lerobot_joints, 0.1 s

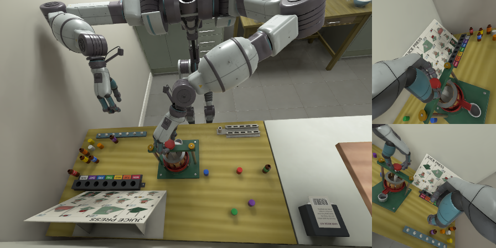R joints 152 80 -134 132 70 -67 56, 538 -352 345, -1 0 -100, 100 -2 -1, 40, tips 21 28 153, 34 89 155, 9 88 154. L joints 117 23 -113 99 74 -42 48, 706 -107 256, 0 0 -100, -77 63 0, 36, tips 28 -33 152, 33 -89 154, 7 -89 154. Torso joints 550. Base. Camera 1045 53 899, -55 -11 -82, -2 99 -13
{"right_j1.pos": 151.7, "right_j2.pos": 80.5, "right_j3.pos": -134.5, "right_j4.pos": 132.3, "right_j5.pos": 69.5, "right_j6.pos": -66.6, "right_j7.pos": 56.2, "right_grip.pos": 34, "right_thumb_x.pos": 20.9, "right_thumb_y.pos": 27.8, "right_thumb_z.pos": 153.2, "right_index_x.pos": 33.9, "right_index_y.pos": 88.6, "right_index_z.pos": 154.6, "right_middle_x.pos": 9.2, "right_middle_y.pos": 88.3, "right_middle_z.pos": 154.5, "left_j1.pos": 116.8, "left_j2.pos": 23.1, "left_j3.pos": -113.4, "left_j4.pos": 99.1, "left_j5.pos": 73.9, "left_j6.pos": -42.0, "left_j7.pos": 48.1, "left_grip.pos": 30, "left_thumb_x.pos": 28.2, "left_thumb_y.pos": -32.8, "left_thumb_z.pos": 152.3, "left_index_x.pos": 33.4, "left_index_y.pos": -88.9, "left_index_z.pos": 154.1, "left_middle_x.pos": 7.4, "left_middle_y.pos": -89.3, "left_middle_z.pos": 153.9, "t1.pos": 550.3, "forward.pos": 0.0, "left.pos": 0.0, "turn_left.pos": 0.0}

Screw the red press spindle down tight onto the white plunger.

{"right_j1.pos": 151.7, "right_j2.pos": 80.5, "right_j3.pos": -134.5, "right_j4.pos": 132.3, "right_j5.pos": 69.5, "right_j6.pos": -66.7, "right_j7.pos": 56.1, "right_grip.pos": 34, "right_thumb_x.pos": 21.0, "right_thumb_y.pos": 27.8, "right_thumb_z.pos": 153.3, "right_index_x.pos": 34.4, "right_index_y.pos": 88.4, "right_index_z.pos": 154.2, "right_middle_x.pos": 9.2, "right_middle_y.pos": 88.3, "right_middle_z.pos": 154.5, "left_j1.pos": 117.1, "left_j2.pos": 22.6, "left_j3.pos": -113.5, "left_j4.pos": 99.8, "left_j5.pos": 70.9, "left_j6.pos": -44.2, "left_j7.pos": 54.2, "left_grip.pos": 18, "left_thumb_x.pos": 18.2, "left_thumb_y.pos": -51.8, "left_thumb_z.pos": 146.3, "left_index_x.pos": 32.7, "left_index_y.pos": -80.8, "left_index_z.pos": 152.4, "left_middle_x.pos": 8.2, "left_middle_y.pos": -78.6, "left_middle_z.pos": 151.0, "t1.pos": 550.2, "forward.pos": -0.1, "left.pos": -0.1, "turn_left.pos": 0.0}
